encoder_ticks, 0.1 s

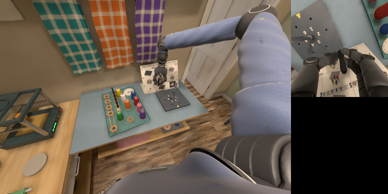R joints 110 46 -125 97 -68 12 77, 793 -387 168, -1 1 -100, 49 87 0, 6, tips 0 -15 175, 15 14 177, -15 14 177. Torso joints 778. Base. Camera 134 -33 764, 65 -21 -73, -31 -95 0
3304,2576,622,3149,1271,2180,2929,6,0,-15,175,15,14,177,-15,14,177,778,0,0,2048

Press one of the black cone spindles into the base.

3314,2610,603,3129,1269,2179,2890,0,0,2,167,15,0,171,-15,0,171,778,0,0,2048
